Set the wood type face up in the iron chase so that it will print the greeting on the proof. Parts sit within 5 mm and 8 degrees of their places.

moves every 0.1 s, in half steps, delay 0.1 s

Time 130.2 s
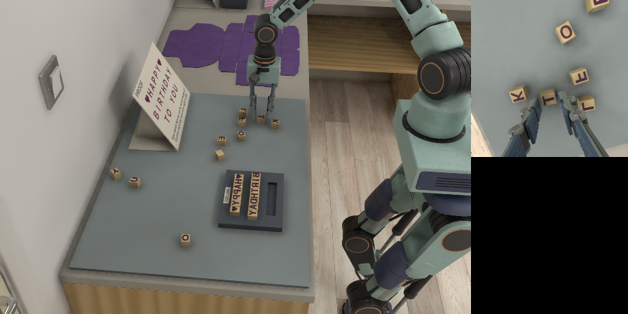C540 R523733578500600500401500512032e588603571

hold
hold
R500498500500500500482
hold
hold
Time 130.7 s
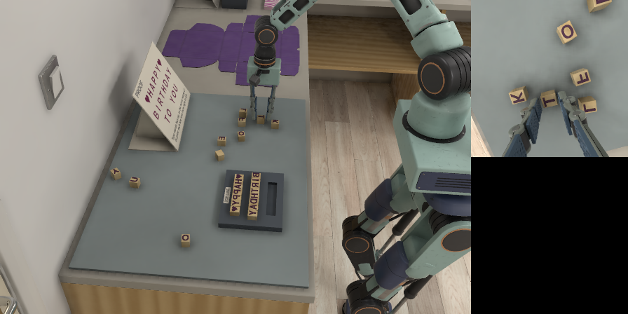C540 R524734577500600500401500512027e587604571

hold
hold
hold
R500476500
R499454499500502500500
R501458490499514499500
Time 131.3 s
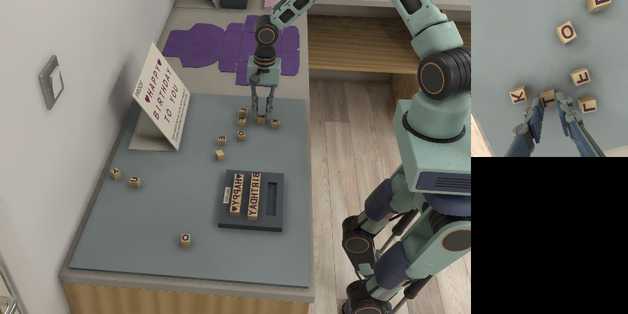C540 R524732578500600500401500512023e588602570

R501472482499528499500
R501468462500554500500
R504458442500578500500
R503464425499588499500
R503480419499592499500e482458438
